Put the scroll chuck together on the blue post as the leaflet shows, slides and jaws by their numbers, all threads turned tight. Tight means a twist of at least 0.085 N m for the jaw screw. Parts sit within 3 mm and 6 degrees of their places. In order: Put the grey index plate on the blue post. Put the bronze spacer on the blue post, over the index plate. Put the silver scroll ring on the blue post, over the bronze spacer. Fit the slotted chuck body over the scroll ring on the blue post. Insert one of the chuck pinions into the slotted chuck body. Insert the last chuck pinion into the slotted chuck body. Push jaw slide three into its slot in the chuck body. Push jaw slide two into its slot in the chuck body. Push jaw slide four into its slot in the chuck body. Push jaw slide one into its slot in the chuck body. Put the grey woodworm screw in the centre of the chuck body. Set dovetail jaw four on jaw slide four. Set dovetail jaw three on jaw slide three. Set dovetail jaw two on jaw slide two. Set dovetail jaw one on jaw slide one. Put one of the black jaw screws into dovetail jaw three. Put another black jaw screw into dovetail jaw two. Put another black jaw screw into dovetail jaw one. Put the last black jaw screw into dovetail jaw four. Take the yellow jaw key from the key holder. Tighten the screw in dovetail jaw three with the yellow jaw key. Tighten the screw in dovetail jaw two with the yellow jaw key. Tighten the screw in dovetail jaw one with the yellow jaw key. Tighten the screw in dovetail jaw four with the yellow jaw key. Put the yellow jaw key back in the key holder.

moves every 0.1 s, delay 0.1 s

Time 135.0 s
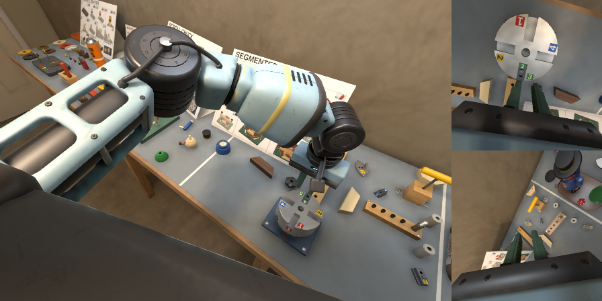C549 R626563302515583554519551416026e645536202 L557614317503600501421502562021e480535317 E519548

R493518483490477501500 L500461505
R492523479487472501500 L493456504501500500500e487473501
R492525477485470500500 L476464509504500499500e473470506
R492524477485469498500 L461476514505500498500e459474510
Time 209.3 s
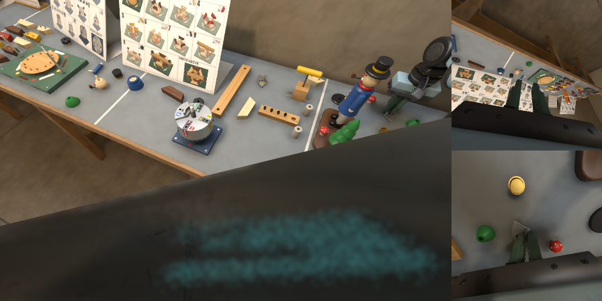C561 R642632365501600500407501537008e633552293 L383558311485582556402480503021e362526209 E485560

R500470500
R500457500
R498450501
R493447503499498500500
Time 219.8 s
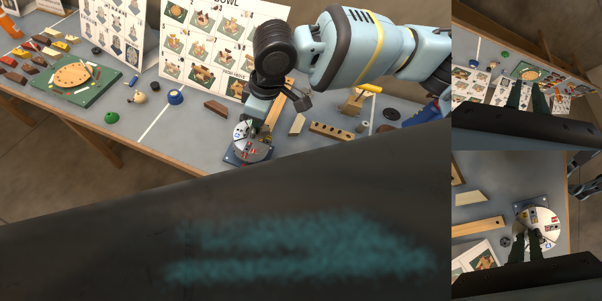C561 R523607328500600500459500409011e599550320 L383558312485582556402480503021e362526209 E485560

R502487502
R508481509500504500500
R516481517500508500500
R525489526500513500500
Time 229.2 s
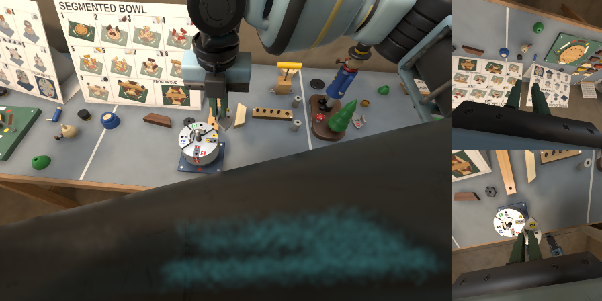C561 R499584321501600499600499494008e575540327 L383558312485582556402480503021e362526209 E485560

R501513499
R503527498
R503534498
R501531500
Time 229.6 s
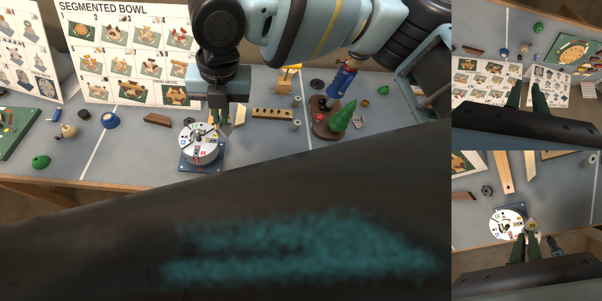C561 R500593320501600499600499494008e576545327 L383558312485582556402480503021e362526209 E485560

R500525500
R500516500
R500508500
hold
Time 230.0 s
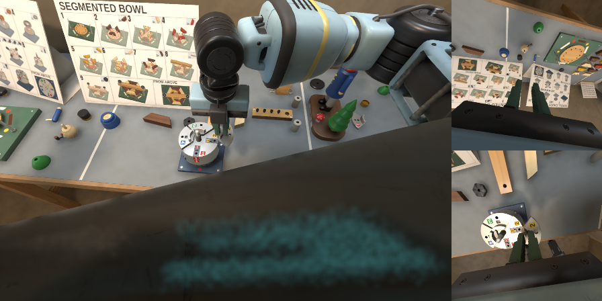C561 R500601320501600499600499494008e576549327 L383558312485582556402480503021e362526209 E485560

hold
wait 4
R490500501
R481501502
R478502502
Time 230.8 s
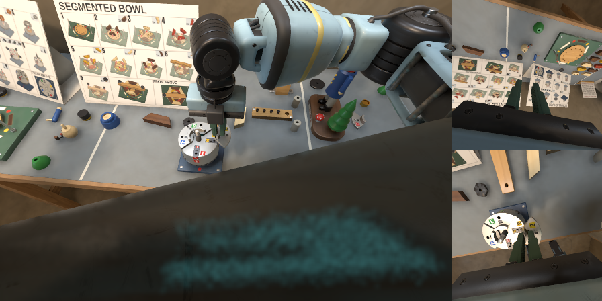C561 R496601320501600499600499494008e572550327 L383558312485582556402480503021e362526209 E485560

R481504502
R488506501
R495507500
hold
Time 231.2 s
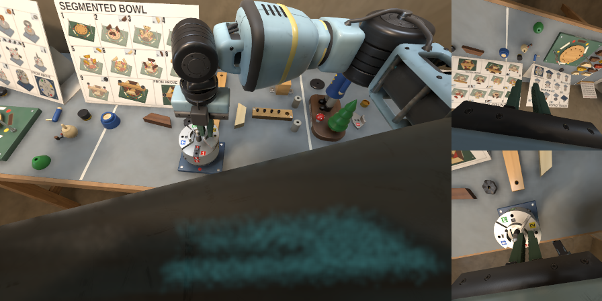C561 R491604321501600499600499494008e567551327 L383558312485582556402480503021e362526209 E485560

R500502500
hold
R500500500
hold
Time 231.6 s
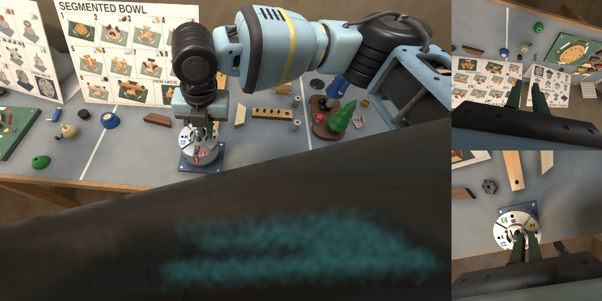C561 R491604321501600499600499494008e567551327 L383558312485582556402480503021e362526209 E485560

R500501500
R499503499
R499505499
R500505500
R500505500
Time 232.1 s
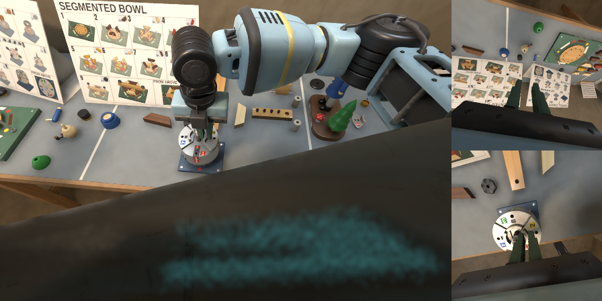C561 R490606321501600499600499494008e567552327 L383558312485582556402480503021e362526209 E485560

R500504500
R500502500
R500500500
hold
hold
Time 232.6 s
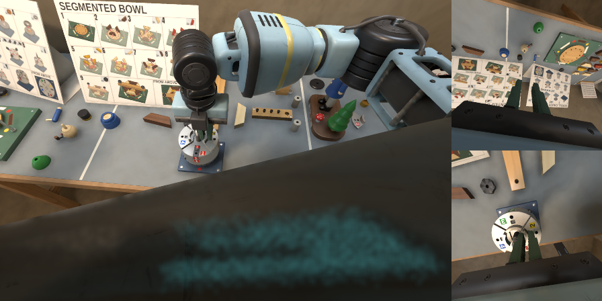C561 R490607321501600499600499494008e567553327 L383558312485582556402480503021e362526209 E485560

hold
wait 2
R500500500500501500510
R500500500500501500503
hold
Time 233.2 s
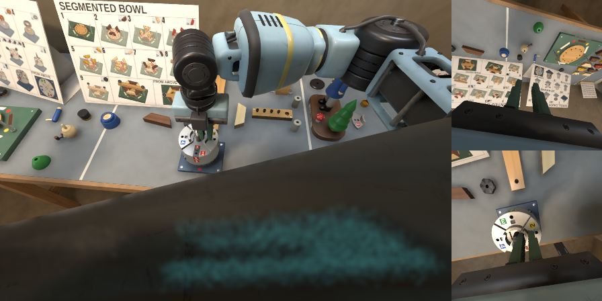C561 R491607321501600499600499494016e567553327 L383558312485582556402480503021e362526209 E485560

hold
hold
hold
hold
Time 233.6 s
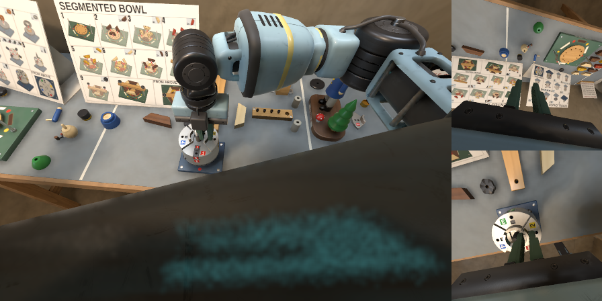C561 R490607321501600499600499493011e567553327 L383558312485582556402480503021e362526209 E485560

hold
R500494500500499500500
R503486500500500500500
R511477503500507500500
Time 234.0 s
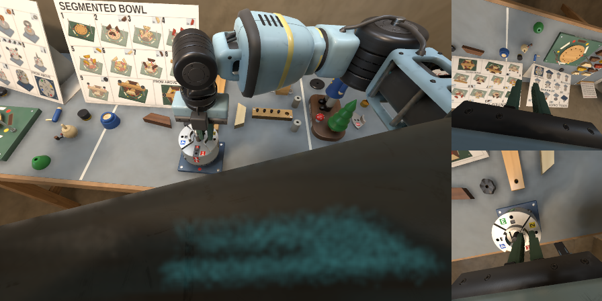C561 R491605321501600499600499494011e567551327 L383558312485582556402480503021e362526209 E485560

R522474507500515500500
R535479512500525500500
R546487514500532500513
R550491515500535500500
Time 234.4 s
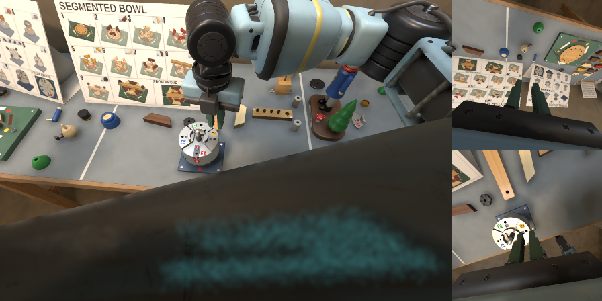C561 R502596325500600500594499466011e581548326 L383558312485581556402480503021e362526209 E485560

R550491516500535500500e548494487
R549491516500535500500e546492484
R549491515500535500500
R550491516500535500500
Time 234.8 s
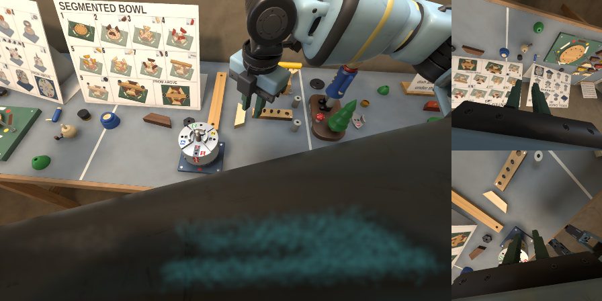C561 R526591332499600500559500419024e602545320 L383558312485581556402480503021e362526209 E485560

R550491516499535500500
R550491515500536500500
R549491516500535499500
R549491516500535499500
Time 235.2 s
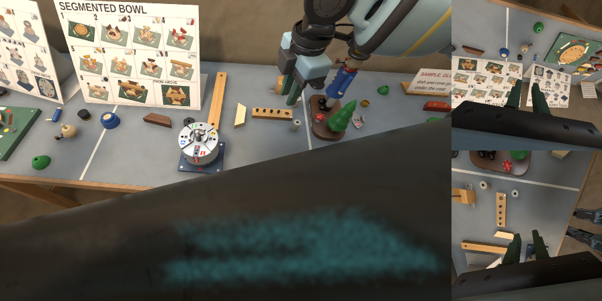C561 R545588338499600500515500401024e618544309 L383558312485582556402480503021e362526209 E485560

R549491516500535500500e527493475
R550491515500535500500e524493476
R550491515500535500500e520495478
R549491516500535499500e517497480
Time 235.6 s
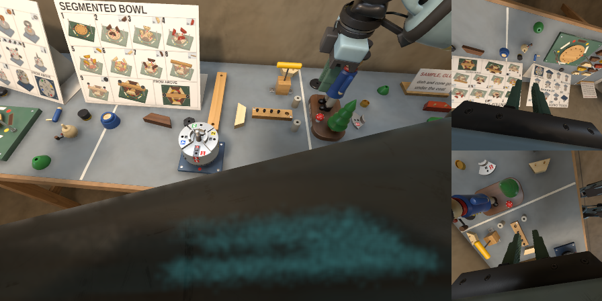C560 R567584345499600500463500407024e629541299 L383558312485582556402480503021e362526209 E485560

R549490516500535499500e514496482
R550491516500535500500
R550492516500536500500
R549492516500536499500
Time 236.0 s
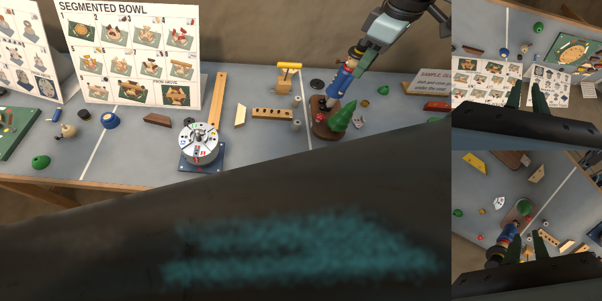C561 R588580352500600500421500439024e634540292 L383558312485582556402480503021e362526209 E485560

R549496515500535499500
R549507515500534500500
R546520515500533500500
R536537512500526499500
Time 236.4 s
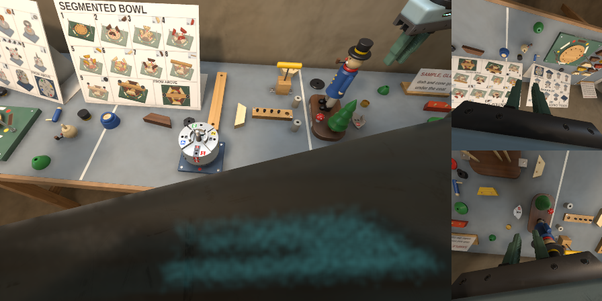C560 R609581359500600500401500487024e636541289 L383558312485581556402480503021e362526209 E485560

R525551508500517499500
R513558504500509500500
R504557502501503500500
R500550501e498507503
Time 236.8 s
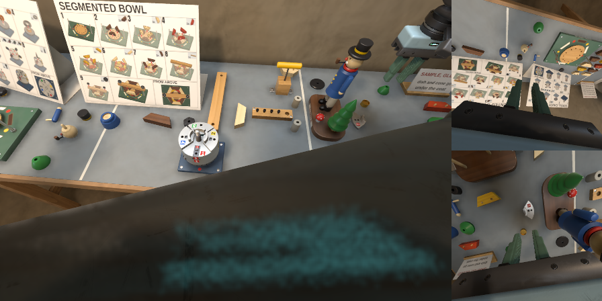C561 R619602362500600499401500511024e636545288 L383558311485582556402480503021e362526209 E485560

R499540500
R499527500
R499519499500500500500
R500509500
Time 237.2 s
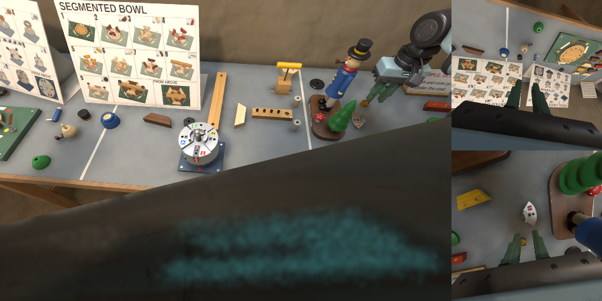C561 R619619362501600500401501510024e636548289 L383558312485582556402480503021e362526209 E485560

R500503500
hold
hold
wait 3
R498510493
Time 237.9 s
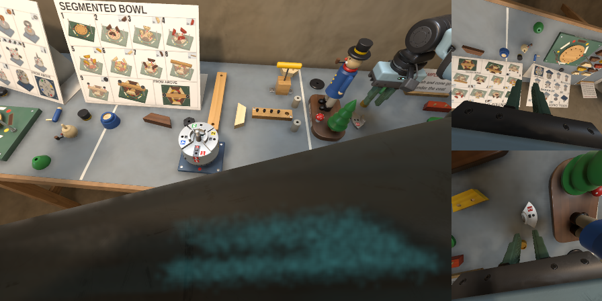C561 R619619362501600500401501510024e635548290 L383558312485582556402480503021e362526209 E485560

R497519487500501500500
R497524486
R498522489
R499518493
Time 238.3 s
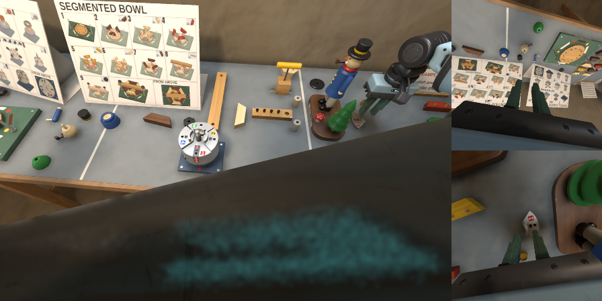C561 R617629357501600500401501511024e637549287 L383558312485582556402480503021e362526209 E485560

R499513498
R500507500
R500502500
hold
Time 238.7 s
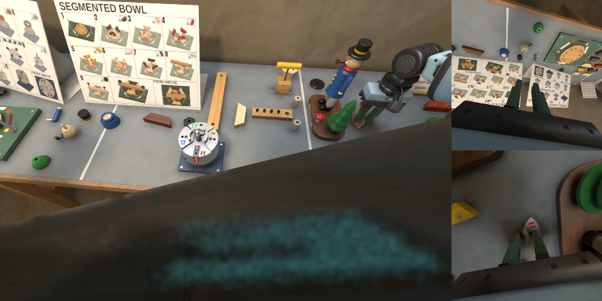C561 R617632356500600500401501511024e637550287 L383558312485582556402480503021e362526209 E485560

hold
R500500500500500500476
hold
hold
hold
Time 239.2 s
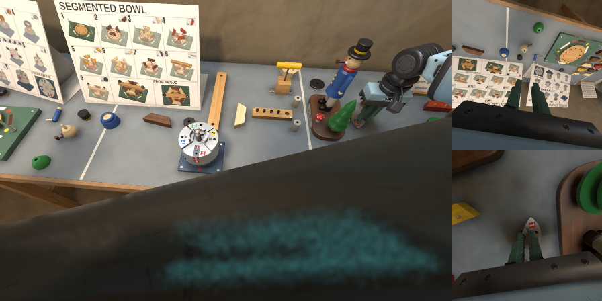C561 R617632356501600500401501511008e637550287 L383558312485582556402480503021e362526209 E485560

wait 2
R500484500
R501468501
R503454503
R506448503
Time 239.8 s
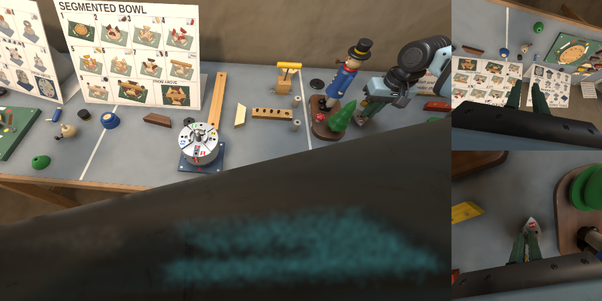C561 R618623357501600500401501511008e638547285 L383558312485581556402480503021e362526209 E485560

R507444505
R508445506
R508446506
R508446506
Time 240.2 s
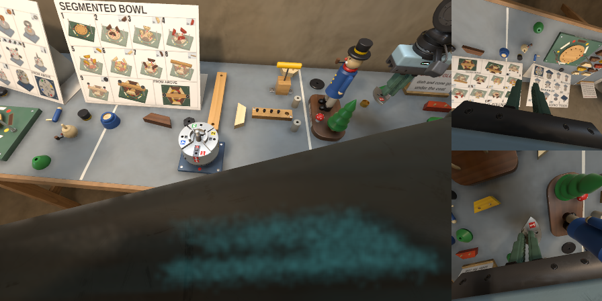C561 R621599359500600500401500511008e639543285 L383558312485582556402480503021e362526209 E485560

R508445507e495488509
R507445506
R499447503500498499500
R489454498500494499500
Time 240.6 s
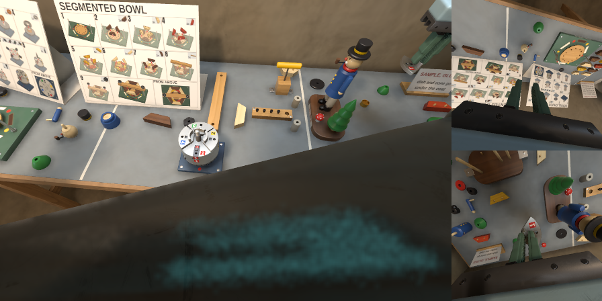C561 R624575362500600500401500511008e636539289 L383558312485581556402480503021e362526209 E485560

R471471491500489500500
R455488484500485500500
R449498480500483500500
R447500479500483501500
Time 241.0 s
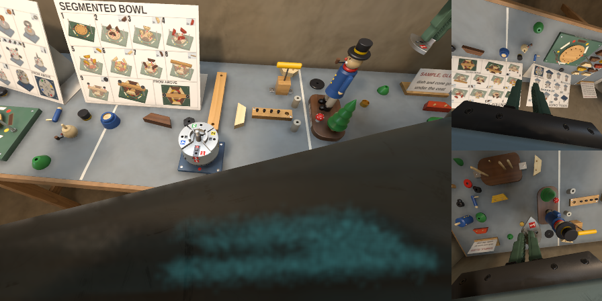C561 R610565357501600500400501493008e635538290 L383558312485582556402480503021e362526209 E485560

R447501480499483501500
R447501480499483500500e494497509
R447501480499483500500
R446501479499483501500
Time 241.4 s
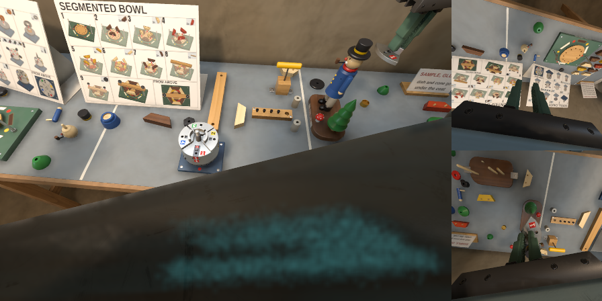C561 R587565348502600500405502468008e633537294 L383558312485582556402480503021e362526209 E485560

R447501479499483501500
R447501480500483500500
R447501480500483500500
R447501480499483501500e475494525
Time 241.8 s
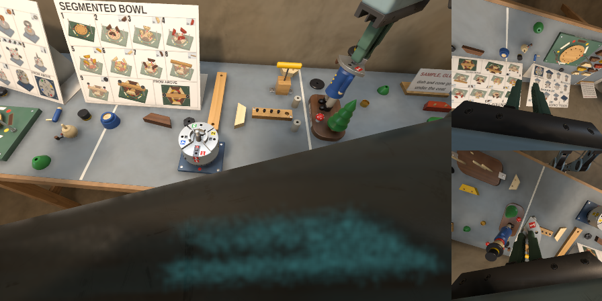C561 R565565339502600501416502445008e624537303 L383558312485582556402480503021e362526209 E485560

R447500480499483501500e474486523
R448500479500483500500e469486524
R448499479500483500500e464489525
R447501480499483501500e462486523
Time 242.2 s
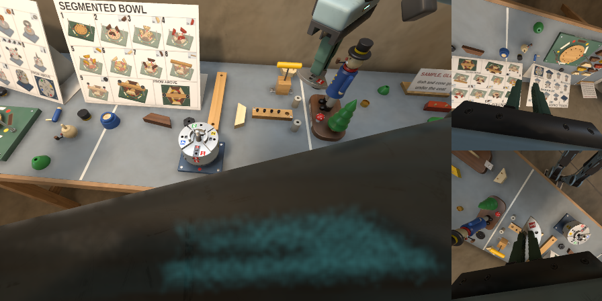C561 R542565330502600501433501426008e611531314 L383557312485581556402480503021e362526209 E485560

R447500480499483501500e459484521
R448499480500484500500e455488520
R448500480500484500500e451493519
R448500480500483500500e449495516
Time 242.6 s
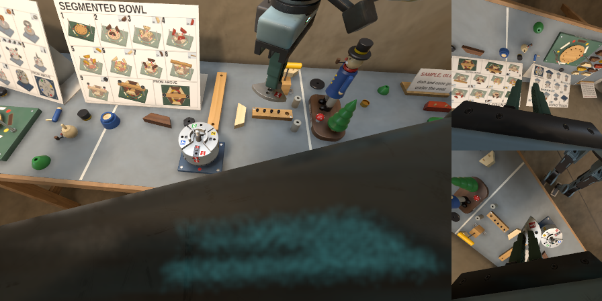C561 R519565321502600500454501411008e591526323 L383558312485582556402480503021e362526209 E485560

R448500480500483500500e448495512
R448500480500483501500e447495508
R449503480499483501500e447498505
R452508481499484500500
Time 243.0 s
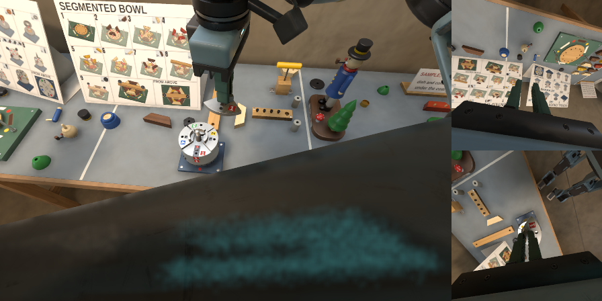C560 R497566312502600500478500402008e568524326 L383558312485582556402480503021e362526209 E485560

R464524486500489500500
R479542492500494501500
R493552498500497501500
R499553500
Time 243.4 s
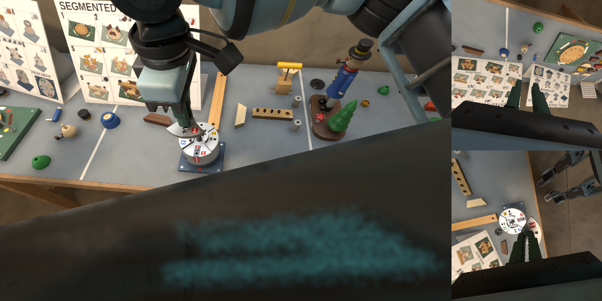C561 R484581307502600500493500400008e557533327 L383558311485582556402480503021e362526209 E485560

R501549500e502524501
R501541500
R500529500
R500520500
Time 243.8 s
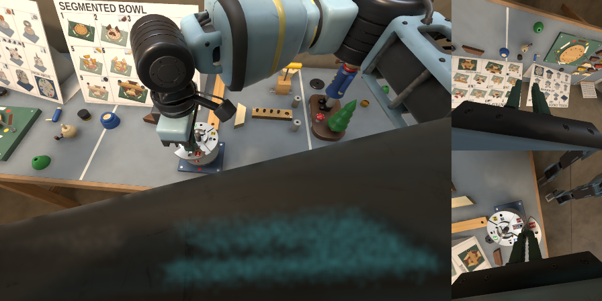C560 R484600307501600500493500400008e557542328 L383558312485582556402480503021e362526209 E485560

R500509501
hold
hold
hold
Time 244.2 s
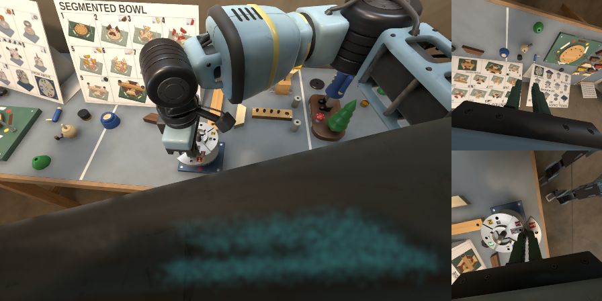C561 R484602307501600500493500400008e557544328 L383558312485582556402480503021e362526209 E485560

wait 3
R501500509
R502500517
R503501520
R503503518
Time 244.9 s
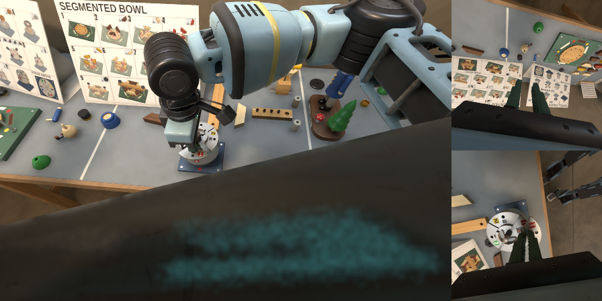C561 R484603314501600500493500400008e559544328 L383558312485582556402480503021e362526209 E485560

R501505511
R500507505
hold
hold
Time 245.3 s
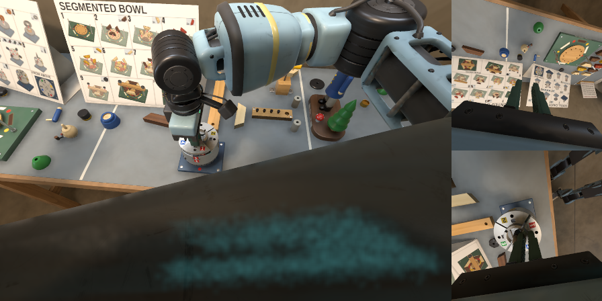C561 R485605316501600500493500400008e560545328 L383558312485582556402480503021e362526209 E485560

hold
R500501500
R500503500500501500500
R500504500
R500504500
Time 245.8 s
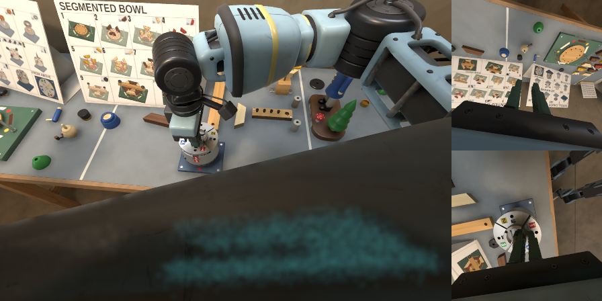C561 R485606316501600500492500400008e560546328 L383558312485582556402480503021e362526209 E485560

R500504500
R500504500
R500503500
R500500500
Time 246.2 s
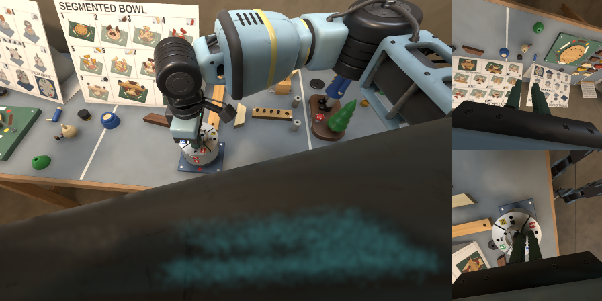C560 R484607316501600500492500400007e560547328 L383558312485581556402480503021e362526209 E485560

hold
hold
hold
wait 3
R500500500500500500510
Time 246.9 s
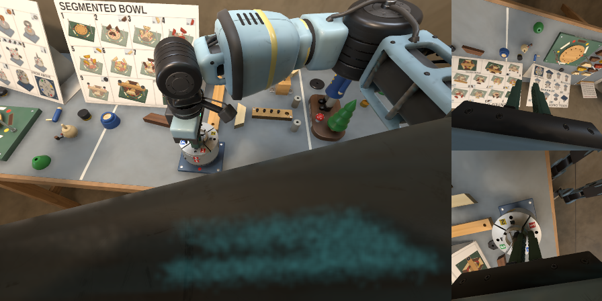C561 R485607316501600500492500400008e560547328 L383558312485582556402480503021e362526209 E485560

R500500500500500500503
hold
hold
hold
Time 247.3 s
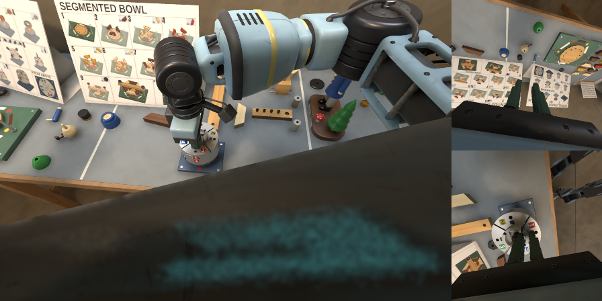C561 R485607316501600500492500400011e560547328 L383558312485582556402480503021e362526209 E485560

hold
hold
hold
R500499500
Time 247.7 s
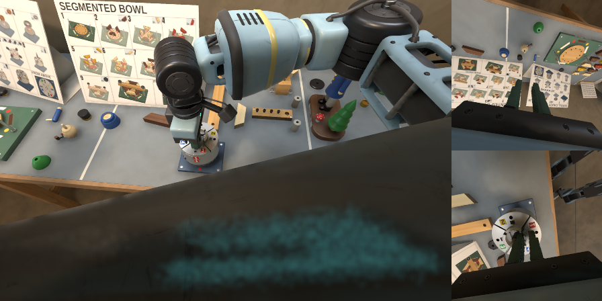C561 R485607316501600500492500400011e560547328 L383558312485582556402480503021e362526209 E485560

R500493499
R502486501501500500500
R509481509
R518480519
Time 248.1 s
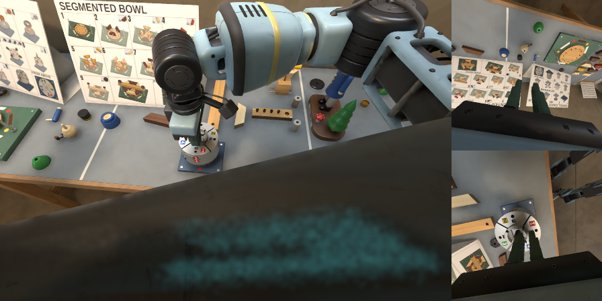C560 R486602317501600501492501400010e562544328 L383558312485581556402480503021e362526209 E485560

R528487530
R536495541500500500513
R538502542
R538502541e534498495
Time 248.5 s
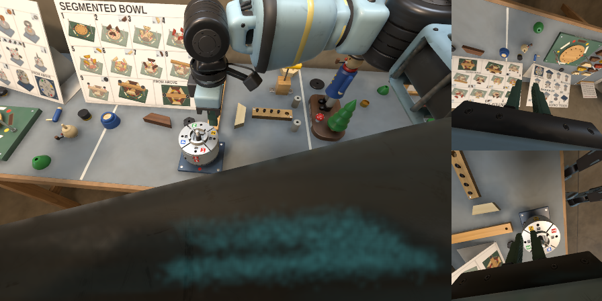C561 R500599332501600500493500400022e576543327 L383558312485582556402480503021e362526209 E485560

R537502540e531497494
R537502540e527499494
R537505540e524502494
R536508540e520503494
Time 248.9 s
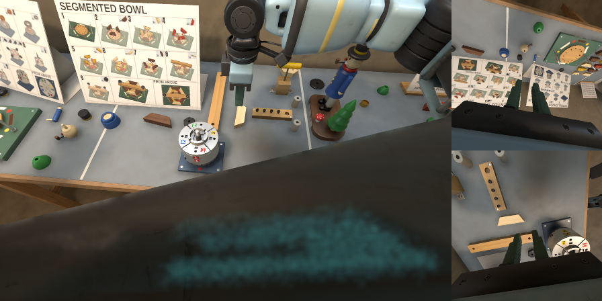C561 R516600350501600500493500400022e588543325 L383558312485582556402480503021e362526209 E485560

R532519536e515508495
R527530530e510513496
R518537519e505516497
R510535511
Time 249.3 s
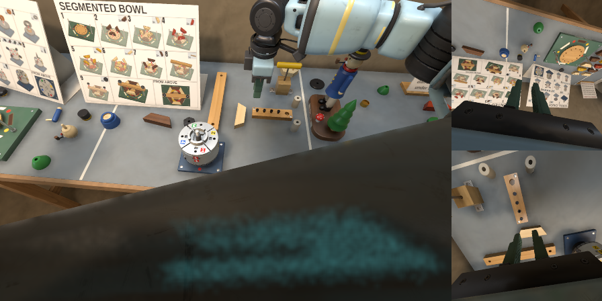C561 R527611363501600500493500400022e592547323 L383558312485582556402480503021e362526209 E485560

R504528504
R501519501
R499509500
hold
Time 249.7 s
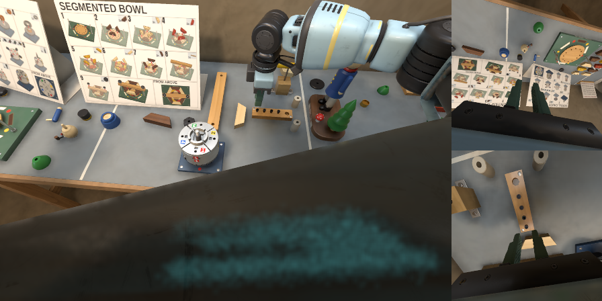C561 R528621364501600500493500400022e591552323 L383558312485582556402480503021e362526209 E485560

hold
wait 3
R500500500500500501500
hold
hold
